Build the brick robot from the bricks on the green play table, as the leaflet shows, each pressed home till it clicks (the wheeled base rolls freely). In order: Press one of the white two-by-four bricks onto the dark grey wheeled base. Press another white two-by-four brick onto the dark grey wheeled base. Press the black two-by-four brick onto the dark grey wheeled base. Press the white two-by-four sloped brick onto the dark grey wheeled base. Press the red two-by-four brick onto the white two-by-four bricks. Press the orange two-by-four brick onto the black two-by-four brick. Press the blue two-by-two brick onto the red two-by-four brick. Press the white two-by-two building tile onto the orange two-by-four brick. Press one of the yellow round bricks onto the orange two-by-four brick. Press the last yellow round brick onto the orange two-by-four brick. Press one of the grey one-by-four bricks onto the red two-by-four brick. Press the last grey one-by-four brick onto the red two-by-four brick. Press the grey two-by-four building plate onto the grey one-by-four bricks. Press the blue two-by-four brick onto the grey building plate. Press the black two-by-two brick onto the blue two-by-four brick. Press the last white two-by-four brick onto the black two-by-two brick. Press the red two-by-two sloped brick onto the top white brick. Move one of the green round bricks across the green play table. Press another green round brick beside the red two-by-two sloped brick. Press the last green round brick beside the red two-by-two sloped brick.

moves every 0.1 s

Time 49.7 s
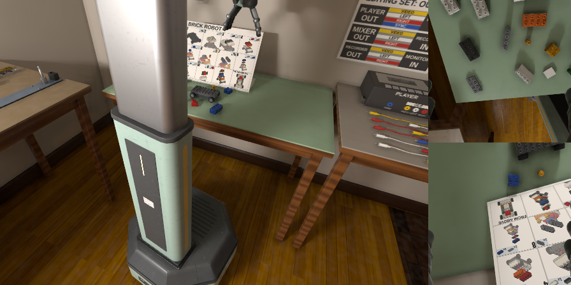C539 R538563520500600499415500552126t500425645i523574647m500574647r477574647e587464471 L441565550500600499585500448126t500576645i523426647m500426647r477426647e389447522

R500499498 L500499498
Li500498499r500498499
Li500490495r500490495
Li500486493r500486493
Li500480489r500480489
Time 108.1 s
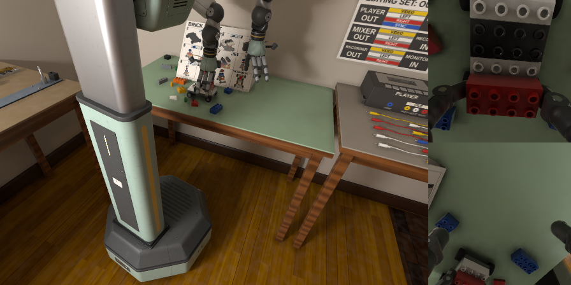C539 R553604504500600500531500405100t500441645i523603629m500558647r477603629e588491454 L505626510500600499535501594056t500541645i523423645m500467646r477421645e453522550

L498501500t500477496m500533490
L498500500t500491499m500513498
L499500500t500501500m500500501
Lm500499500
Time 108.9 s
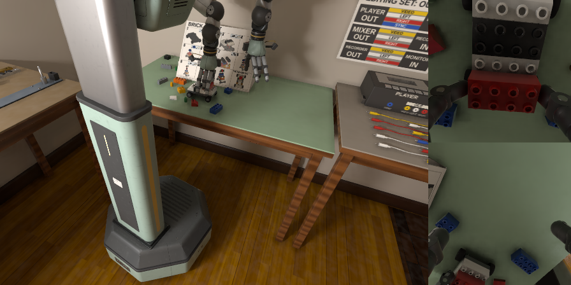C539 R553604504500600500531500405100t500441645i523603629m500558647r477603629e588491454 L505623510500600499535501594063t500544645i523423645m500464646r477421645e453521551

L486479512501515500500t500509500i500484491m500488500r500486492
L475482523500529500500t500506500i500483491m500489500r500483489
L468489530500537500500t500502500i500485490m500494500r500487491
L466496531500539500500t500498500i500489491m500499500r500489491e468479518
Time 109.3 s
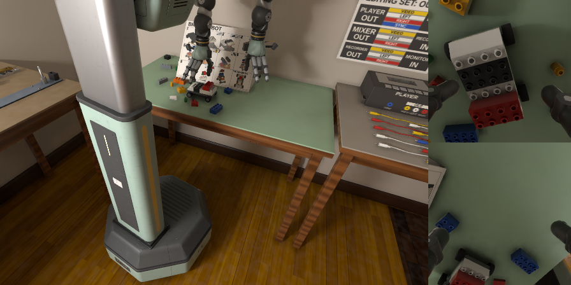C539 R553604504500600500531500405100t500441645i523603629m500558647r477603629e588491454 L495617521500600500572500569080t500551645i523404635m500453646r477405635e444512558

L466500530500539500500t500497500i500495495r500492494e469480515
L467502531500539500500i500492493
L467505530500539500500r500497498
L467507530500539500500
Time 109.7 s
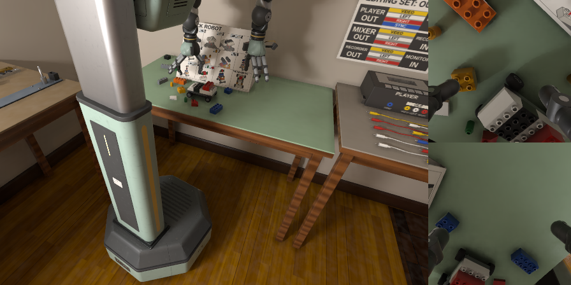C539 R553604504500600500531500405100t500441645i523603629m500558647r477603629e588491454 L480619534500600500599500517077t500548645i523400631m500453646r477398629e429505564

L467510531500540500500i500496496
L468514529500538500500e469503504
L473520525501532500500e472514502
L480523519501524500500i500498498e477520500
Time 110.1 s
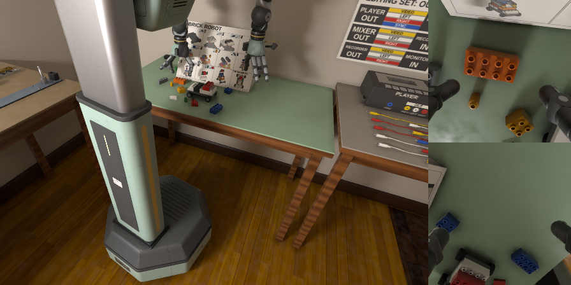C539 R552604505500600500531500405100t500441645i523603629m500558647r477603629e588491454 L469625546500600500595500470077t500548645i523400632m500453646r477398629e415506566

L488516510500513500500e487516499
L496505503500504500500e497507499
hold
hold
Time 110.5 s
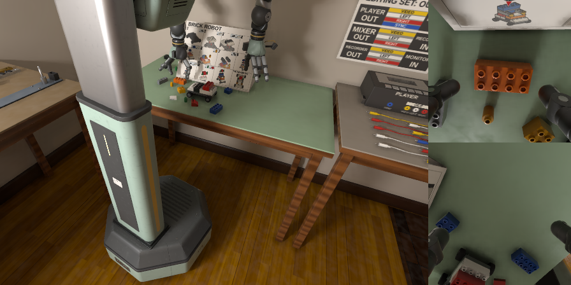C539 R553604505500600500531500405100t500441645i523603629m500558647r477603629e588491454 L466629548500600500591500459077t500548645i523401632m500453646r477398629e412509566

hold
hold
L500507499500501500500m500502500
L500514498t500496500i500498498m500508500r500501501
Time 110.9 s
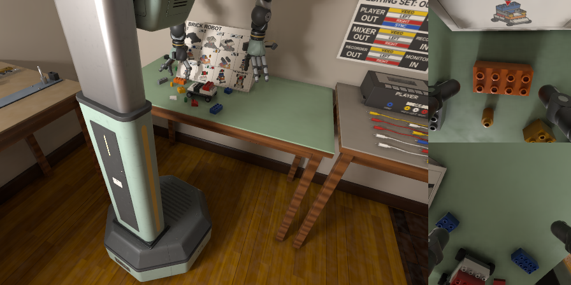C539 R552604505500600500531500405100t500441645i523603629m500558647r477603629e588491454 L466632548499600500591501458076t500548645i523401632m500454646r477398629e412510566

L500515498t500499500i500497497m500501500r500500499
L499512499i500497498
L499506499i500497498
L499502500i500496496r500496496
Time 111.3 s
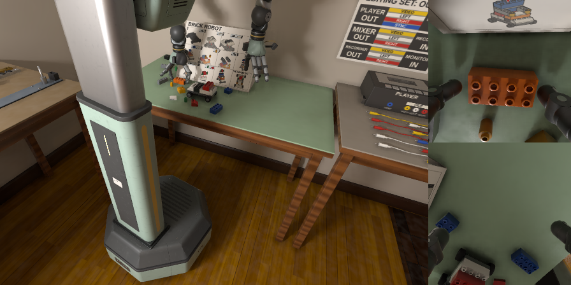C539 R553604505500600500531500405100t500441645i523603629m500558647r477603629e588491454 L466636548499600500591501458073t500546645i523399631m500456646r477401632e414514565

Li500498498r500496496
L499499499i500498498r500496496
Lt500498500m500502500r500497497
L500500500t500495500m500506500
Lt500491500m500509500
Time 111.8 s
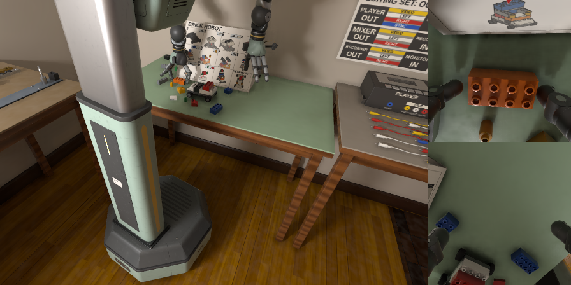C539 R553604505500600500531500405100t500441645i523603629m500558647r477603629e588491454 L467636548499600500591500458069t500545645i523400631m500458646r477401633e414514565

L499500499t500489500m500511500
Lt500496500i500498498m500506500
Lt500488499i500501500m500519497r500499499
Lt500479495i500503503m500533490r500501501
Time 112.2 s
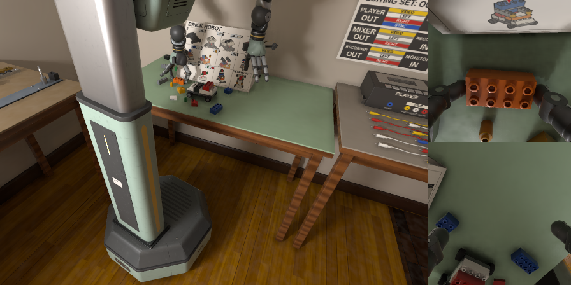C539 R553604505500600500531500405100t500441645i523603629m500558647r477603629e588491454 L466636548499600500591500458060t500540645i523401632m500463647r477402633e414514565

R497499501500498500500t500503500m500499500 L500498499t500472493i500505504m500540486r500504503
R487499512500490500500t500507500m500495500 L500492499i500505504r500505504
R475501525500480499500t500510500m500492500 L501484498500498500500t500471492i500506504m500541485r500506504
R468511532500474499500t500511500m500489500 L506474491500487500500i500506504r500506504
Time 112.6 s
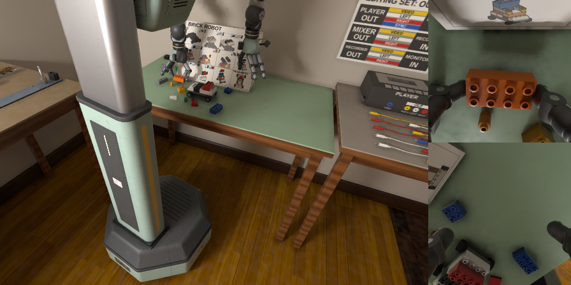C539 R545605512500600500550500413088t500447645i523603629m500553647r477603629e584491461 L467631547499600500592501462057t500539645i523408638m500464646r477408638e413512565

R466523535499472499500m500488500 L513466483500476500500
R470535531499475499500m500495500e466521545 L519471476500468500500i500505503r500506503
R474543526500478500500t500504500m500495500 L523479472500462500500i500506503r500506503
R483543516501486500500t500496500m500495500e477537522 L523486471500461501500i500505503r500506503
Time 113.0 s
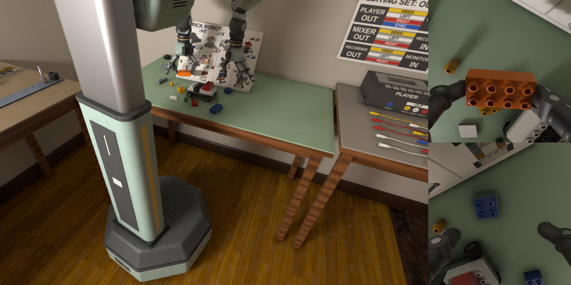C539 R533621525501600498577498436074t500453645i523603629m500544647r477603629e570500480 L476620537500600500599500512057t500538645i523414642m500464646r477415642e418511565

R492537508501493500500t500506500i500496503m500481498r500496503e487536509 L524489471500461500500i500505503r500506503e529507494
R497523502t500499500i500499500m500499500r500499500 L524492470500460500500i500505502r500506503e530507493
Rt500503499i500501500r500501500 L524494470499460500500e527511492
Rt500502500 L523498471499461500500e529511490
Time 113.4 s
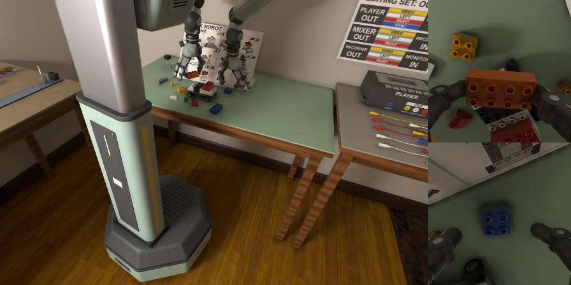C539 R532630526501600499579499439068t500454645i523602629m500540647r477602629e566509482 L486617524500600499575501566057t500538645i523420644m500464646r477421644e430514562

Rm500504500 L522501472500461500500i500503501r500502501e533504489
Rt500502500 L520506475500465500500e530507488
L516510480500472500500
L508507488500484500500
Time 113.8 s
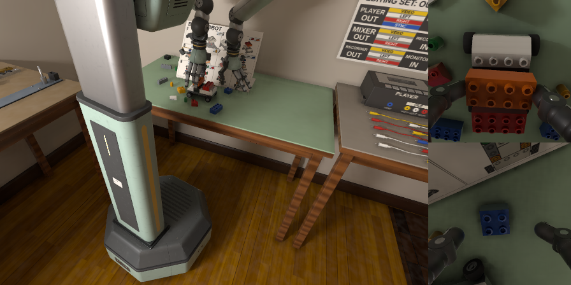C539 R532630526501600499579499439068t500456645i523603629m500542647r477603629e566509482 L494621515500600499537501593057t500538645i523422645m500464646r477422645e442518557

hold
hold
hold
hold
hold
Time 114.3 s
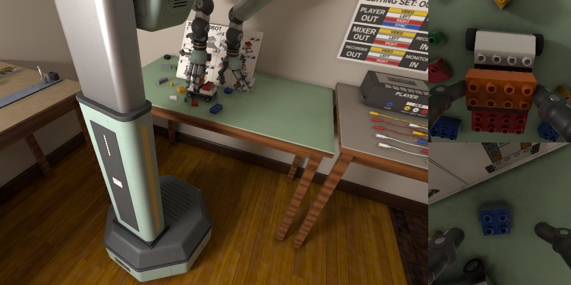C539 R532630526501600499579499439068t500456645i523603629m500542647r477603629e566509482 L494621514500600499536501593057t500538645i523422645m500464646r477422645e443519557

hold
R499499498
hold
hold
R500499500
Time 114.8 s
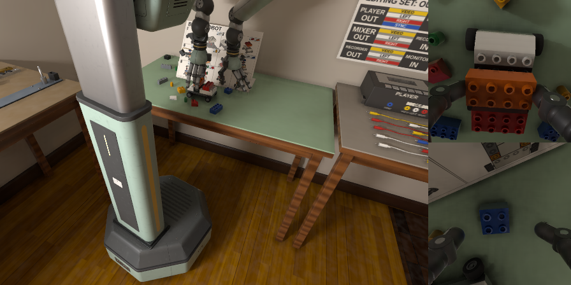C539 R531629526501600499579499439068t500456645i523603629m500542647r477603629e566509482 L494621514500600499536501593057t500538645i523422645m500464646r477422645e443519557

hold
R499503500t500503500m500496500 L500501500
R497511501t500507500m500493500 L500504501
R497515501t500510500m500490500 L499504501
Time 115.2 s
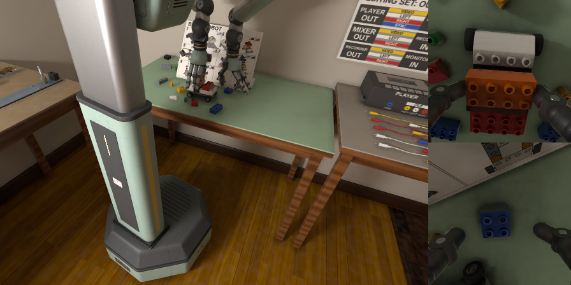C539 R531632527501600499579499439064t500458645i523603629m500539647r477603629e565511483 L494622515500600499536501593057t500538645i523422645m500464646r477422645e442520556

R498514501t500512500m500489500 L499502500
R500509500t500512500m500488500
Rt500512500m500488500 L500502499
Rt500512500m500488500 L500504499
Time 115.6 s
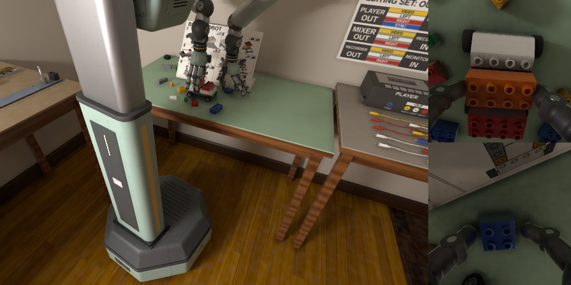C539 R531636527501600499579499439039t500470645i523603629m500526647r477603629e564514483 L494623515500600499536501593057t500538645i523422645m500464646r477422645e442520556

R499499499t500507500m500496500 L499506499
Rt500508498i500498502m500489497r500498502 L497509499
Rt500516494i500495505m500475490r500495505 L496512499
Rt500525489i500494505m500463480r500494505 L496513500
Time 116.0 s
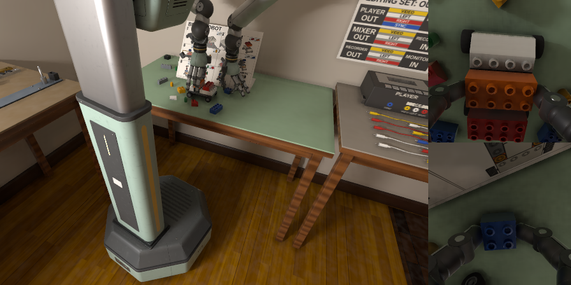C539 R531636527501600499579499439027t500476645i523601630m500521646r477601630e564514483 L494624515500600500536500593057t500539644i523422645m500464646r477422645e442521556

Rt500525489i500494505m500463480r500494505
Rt500526489i500494505m500462480r500494505 L498507499
Ri500494505r500494505
Ri500493505r500493505
